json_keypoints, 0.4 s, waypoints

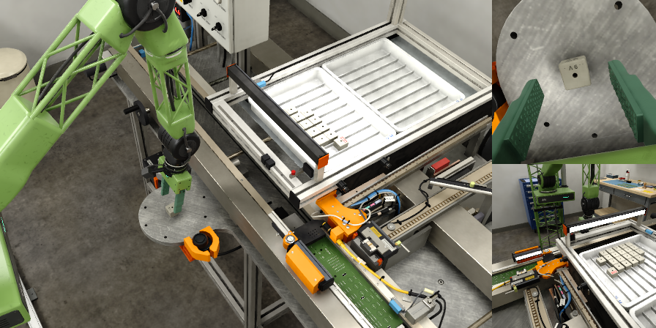R 619 140 57, -20 -2 -98, -11 99 0, 68. Base. Camera 344 -884 1380, 30 59 -74, 89 -45 0
{"arm": {"points": [643.8, 142.9, 174.2, 624.0, 96.5, 56.8, 614.6, 183.7, 56.7]}, "base": [0.0, 0.0, 0.000]}

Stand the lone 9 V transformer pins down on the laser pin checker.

{"arm": {"points": [644.2, 142.1, 129.7, 623.9, 100.8, 12.3, 615.6, 177.9, 12.3]}}
